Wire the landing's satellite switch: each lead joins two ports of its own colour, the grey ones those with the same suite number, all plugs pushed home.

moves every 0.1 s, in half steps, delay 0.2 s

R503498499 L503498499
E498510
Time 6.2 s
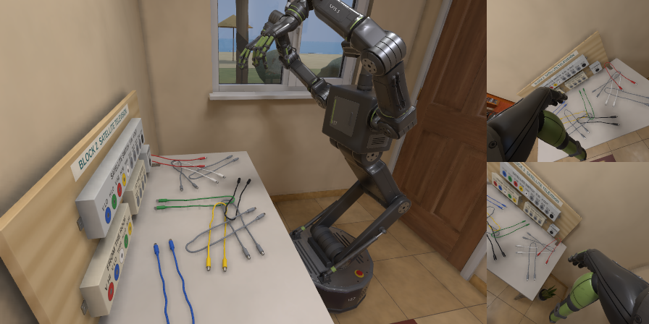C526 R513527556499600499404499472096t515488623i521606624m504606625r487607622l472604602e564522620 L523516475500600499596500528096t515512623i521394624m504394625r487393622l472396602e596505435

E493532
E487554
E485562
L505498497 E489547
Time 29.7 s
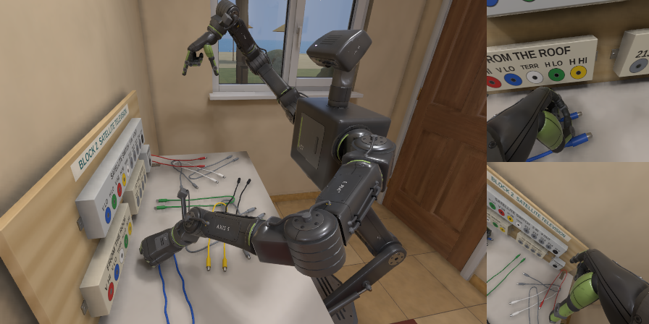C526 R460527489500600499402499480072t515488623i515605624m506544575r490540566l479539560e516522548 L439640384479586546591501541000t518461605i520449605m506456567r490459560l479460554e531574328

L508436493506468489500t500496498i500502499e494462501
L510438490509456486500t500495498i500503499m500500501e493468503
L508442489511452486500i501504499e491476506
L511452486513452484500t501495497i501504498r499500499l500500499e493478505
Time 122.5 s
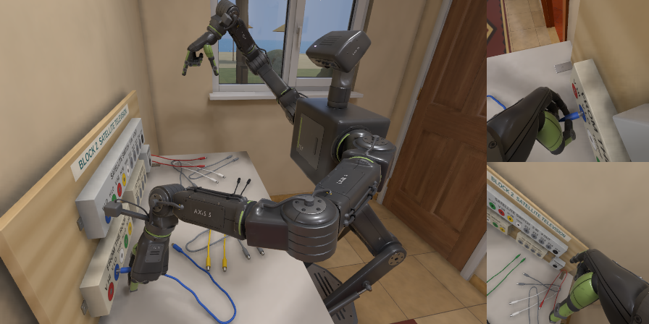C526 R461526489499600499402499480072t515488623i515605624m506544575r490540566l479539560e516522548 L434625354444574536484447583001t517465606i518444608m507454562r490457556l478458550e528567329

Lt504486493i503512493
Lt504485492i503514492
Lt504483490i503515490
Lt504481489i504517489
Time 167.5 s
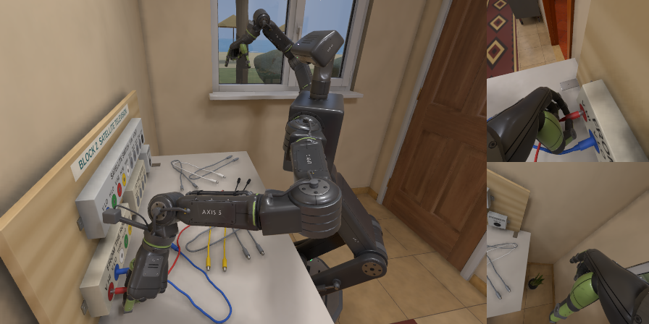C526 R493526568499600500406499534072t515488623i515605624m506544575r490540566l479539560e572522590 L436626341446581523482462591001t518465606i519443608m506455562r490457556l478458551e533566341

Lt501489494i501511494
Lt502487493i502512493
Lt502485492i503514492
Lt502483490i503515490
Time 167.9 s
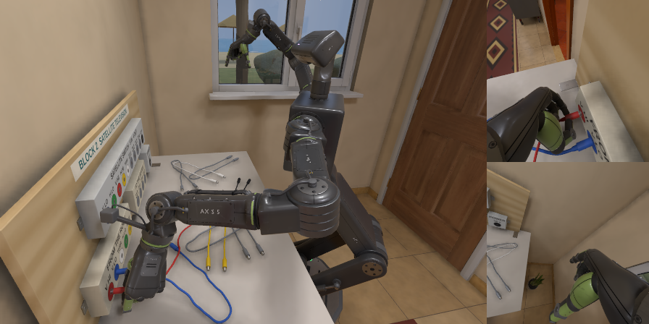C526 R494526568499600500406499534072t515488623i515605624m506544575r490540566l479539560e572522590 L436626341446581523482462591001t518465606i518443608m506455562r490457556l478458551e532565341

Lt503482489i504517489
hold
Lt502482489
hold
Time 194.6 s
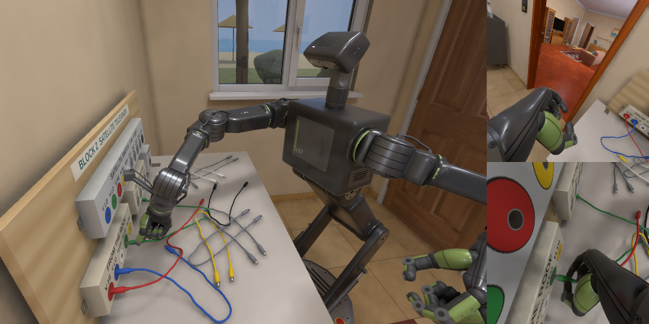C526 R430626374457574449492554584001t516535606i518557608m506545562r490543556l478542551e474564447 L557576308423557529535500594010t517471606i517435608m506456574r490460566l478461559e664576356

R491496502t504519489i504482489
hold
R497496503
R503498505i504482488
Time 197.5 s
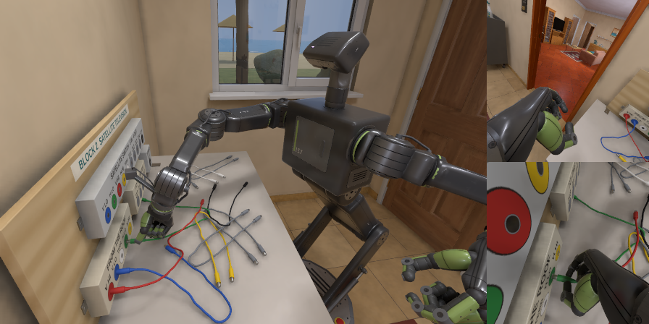C526 R430625375456574449493554584001t517535607i519557608m506545563r490543556l478542551e474563447 L556576308423557529535500594010t517471606i517435608m506456574r490460566l478461559e664576356

R491494502t502511494i501490494
Rt502512493i501488493
Rt503514492i502486492
Rt503516491i503485491
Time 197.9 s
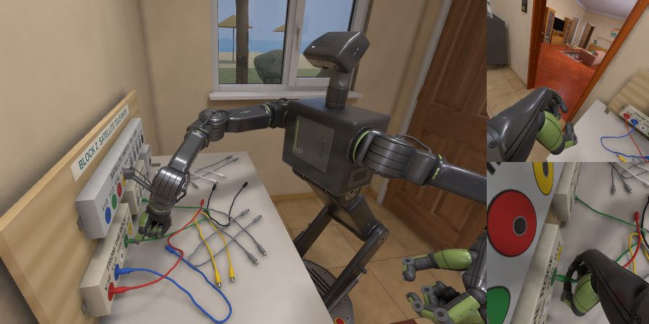C526 R429625375456574449493554584001t516535606i518557608m506545563r490543556l478542551e474563447 L557576308423557529535500594010t517471606i517435608m506456574r490460566l478461559e664576356

Rt504518490i504483490
Rt504522486i504479485
R494496500499504502500t506530476i507473476
R492494500499506504500t507531475i508472475
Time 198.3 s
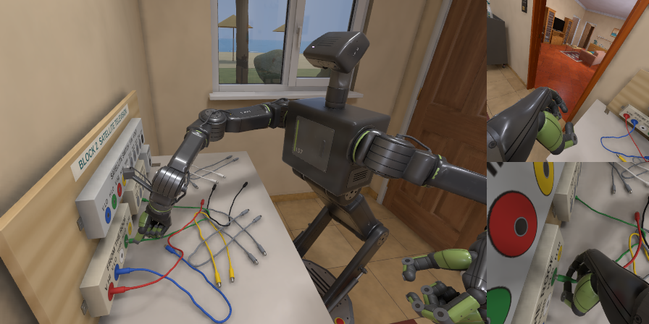C526 R429625375456574449493554584001t516535606i518557608m506545563r490543556l478542551e474563447 L557576308423557529535500594010t517471606i517435608m506456574r490460566l478461559e664576356

R490494499i508472474
R485492500i508471474
R482492499
R480494498
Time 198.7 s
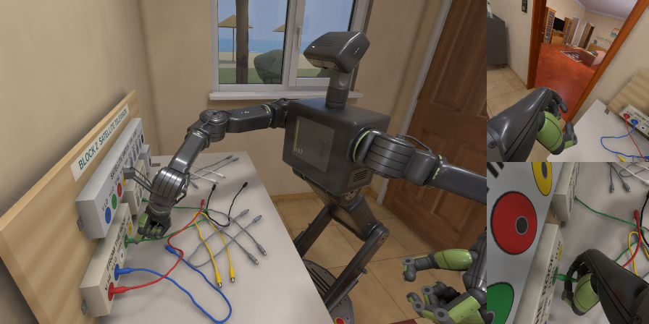C526 R429624374454573450495554584000t516538606i518559608m506545563r490543556l478542551e475563446 L557576308423557529535500594010t517471606i517435608m506456574r490460566l478461559e664576356

R479494500
R479494500e504510495 Le498500499
Re504512495
hold
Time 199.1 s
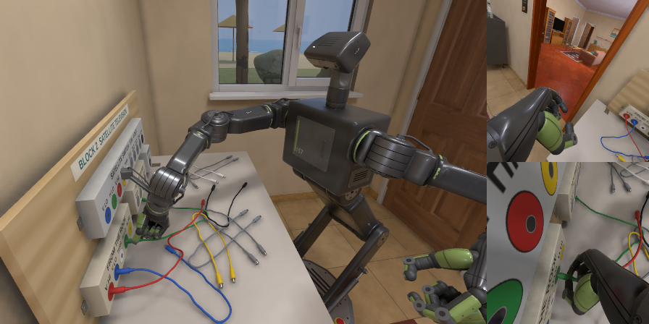C526 R428624373454574450495554584000t516540605i518561608m506545563r490543556l478542551e476565444 L557576308423557529535500594010t517471606i517435608m506456574r490460566l478461559e664576356

R482494503
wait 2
R480494505499492502500
R479496507499484502500
R479496507499488502500
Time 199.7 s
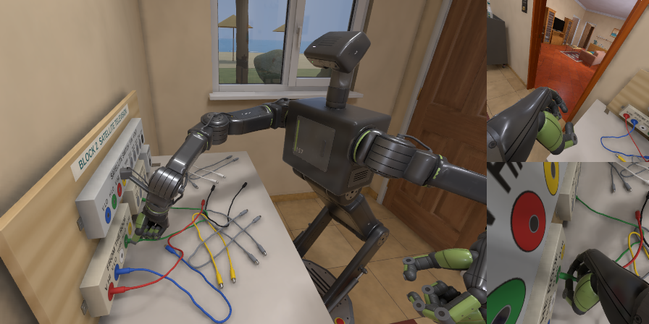C526 R428624373454574450494554584000t516540605i518561608m506545563r490543556l478542551e476565445 L557576308423557529535500594010t517471606i517435608m506456574r490460566l478461559e664576356

hold
hold
R486496504499500502500
hold
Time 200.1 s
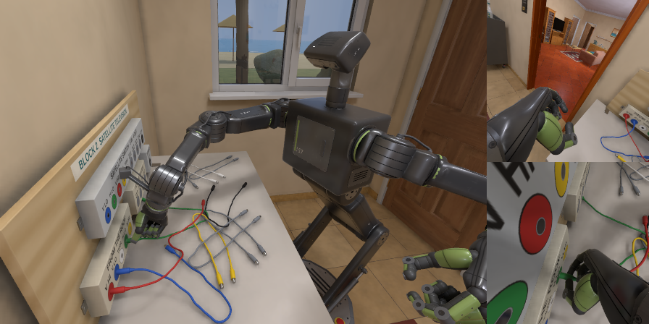C526 R427624373458573447488554583000t516540605i518562608m506545563r490543556l478542551e474565447 L557576308423557529535500594010t517471606i517435608m506456574r490460566l478461559e664576356

hold
R495496503t507526478i508469476
R499496502500500500500t505519487i506474483m500499502r500499502l500499501
R501496502t503504496i502489494m500498507r500499504l501499503
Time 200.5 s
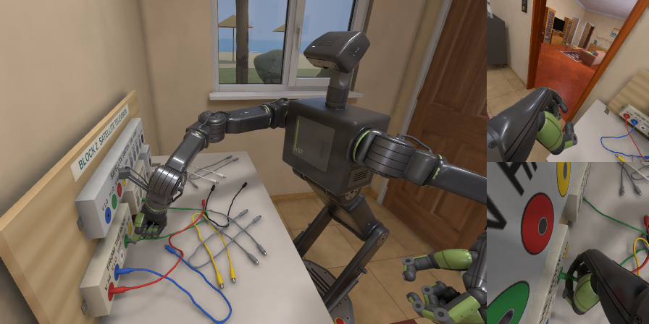C526 R427624373457573446488554583000t516540605i518561608m506545563r490543556l478542551e474565447 L557576308423557529535500594010t517471606i517435608m506456574r490460566l478461559e664576356

R501494502t502491501i500502499m500500508r500496507l501498507
R512476503t501489502i499504500m500499509r500498508l501499505
R528456506t501489502i499505500m500500502r500499507
R551452510t500494501i500502499m500500502l500500502
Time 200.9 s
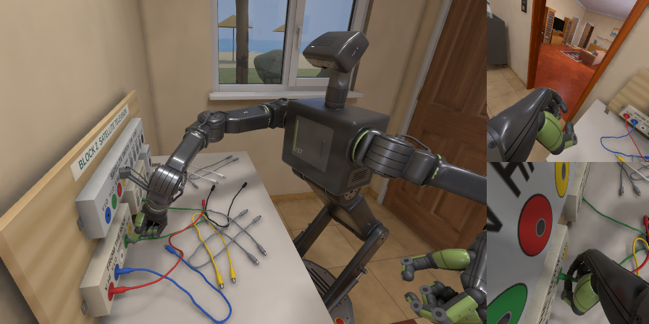C526 R428622374458573447488554583005t518534605i517564608m506544571r490540563l478540557e473564448 L556576308423557529535500594010t517471606i517435608m506456574r490460566l478461559e664576356

R570456517500498500500t500499500i500500499m500500502e486474529
R576462532503490503500i500499500e482478534
R576466546507482504500l501500501
R568470561509468507500
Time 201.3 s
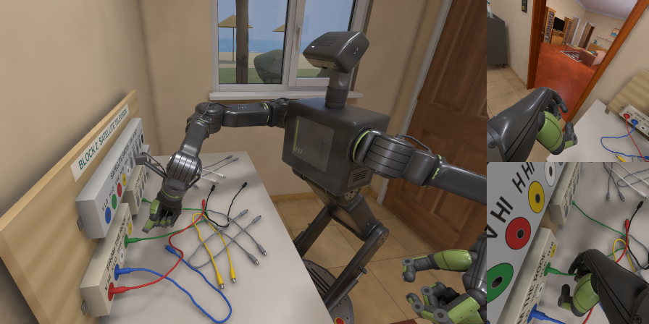C526 R442613377459573446484553583011t518529607i517566607m506543574r490540567l478540558e470558455 L557576308423557529535500594010t517471606i517435608m506456574r490460566l478461559e664576356

R558476574511456511500
R543478583512450516500r500500499l500499501
R528478587512448516500
R513476589510448517500
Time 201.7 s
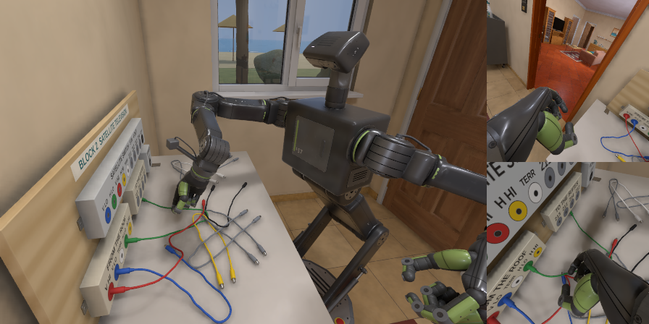C526 R455607391469574440455544578010t517529607i517565608m506543574r490540567l479540559e465551472 L556576308423557529535500594010t517471606i517435608m506456574r490460566l478461559e664576356

R500476587505448518500
R492476587503448518500
R488474588501448517500
R484474587499448518500
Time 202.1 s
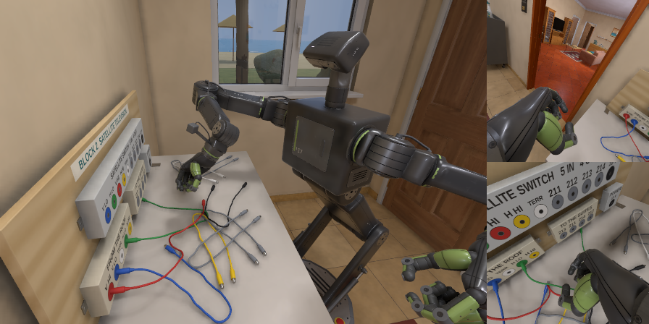C526 R456602410484574434423532555010t517529607i517565608m506543574r490540566l478539560e464547499 L557576308423557529535500594010t517471606i517435608m506456574r490460566l478461559e664576356

R482474588497448518500
R476474585495448517500
R472476579493448517500
R469478572491452516500
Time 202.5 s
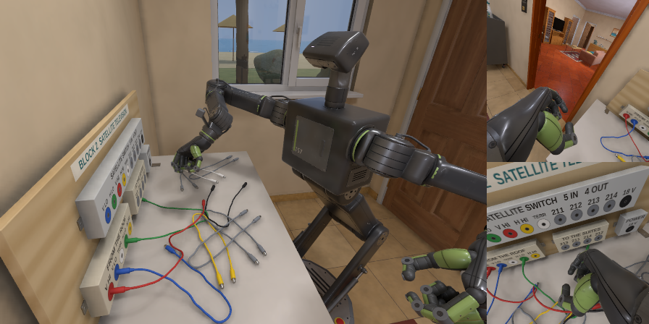C526 R453597429501571430404520519010t517529607i517565608m506543574r490540566l478539560e476553534 L557576308423557529535500594010t517471606i517435608m506456574r490460566l478461559e664576356

R467480566492454514500
R465480559492458512500
R463482550490462512500
R465484544489464509500
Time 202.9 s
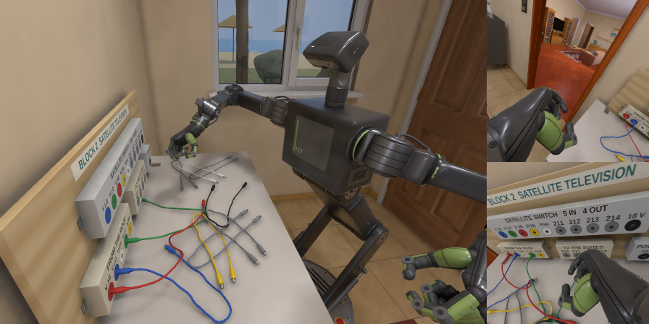C526 R447592444518568429402510485010t517529607i517565608m506543574r490540566l478539560e493561552 L557576308423557529535500594010t517471606i517435608m506456574r490460566l478461559e664576356

R466486538492468508500
R468488533492472508500
R480492519495482505500
hold
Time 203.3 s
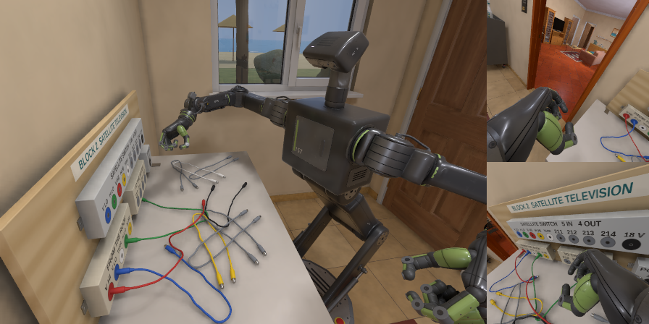C526 R440589453530565430408501461010t517529607i517565608m506543574r490540566l478539560e496563555 L557576308423557529535500594010t517471606i517435608m506456574r490460566l478461559e664576356

R501500498499498502500
hold
hold
hold
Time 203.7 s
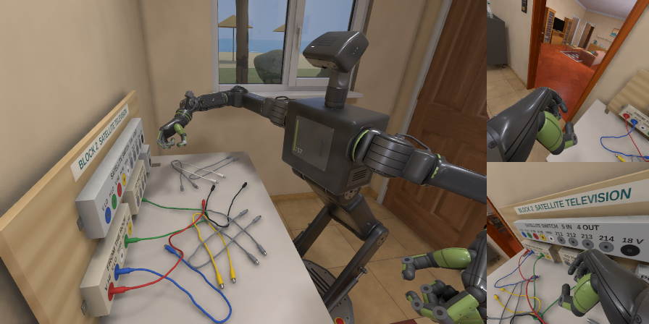C526 R439588454531564430409499458010t517529607i517565608m506543574r490540566l478539560e496563555 L557576308423557529535500594010t517471606i517435608m506456574r490460566l478461559e664576356

R500498500
hold
L496500499
L490502499499502498500
L484504500499504496500
L477504500498506493500
L471506500498506491500
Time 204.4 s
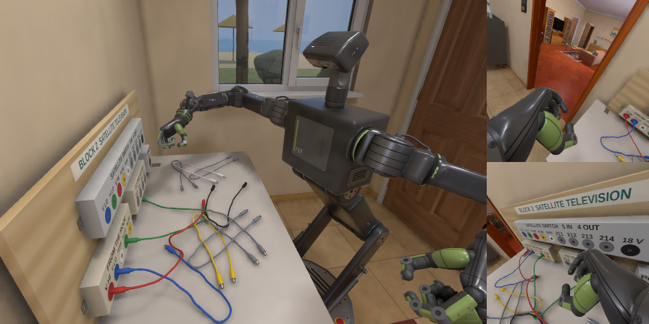C526 R439588454531564430409499458010t517529607i518565608m506543574r490540566l478539560e496563555 L555577308424558529536500593010t517471606i517435608m506456574r490460566l478461559e663575354

L465510499499508489500
L458512501497510489500
L451514503496510486500
L445518505494510486500
